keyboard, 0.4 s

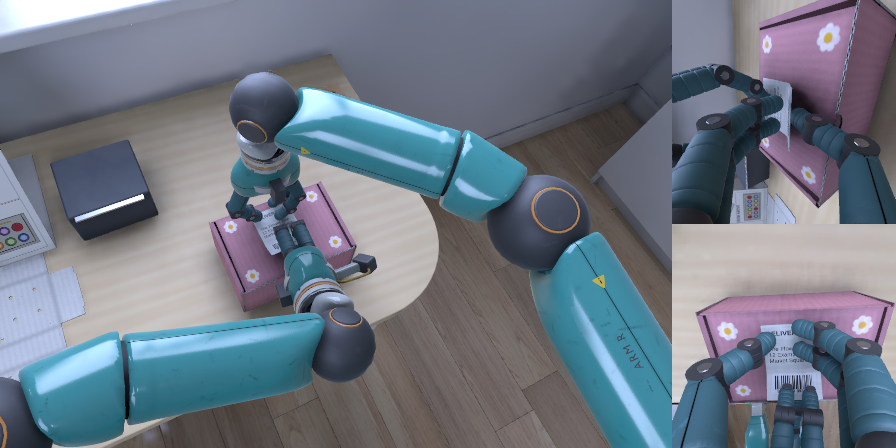R -34 643 358, -1 100 4, 89 -1 46, 14, tips 0 -16 145, 12 15 146, -12 15 146. L 5 638 304, -22 61 76, 28 79 -55, 6, tips 0 14 144, 12 -9 146, -12 -11 146. Base. Camera 746, 9 88 47, 99 -11 0

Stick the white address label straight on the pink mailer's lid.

R> a1 f1 L> x1
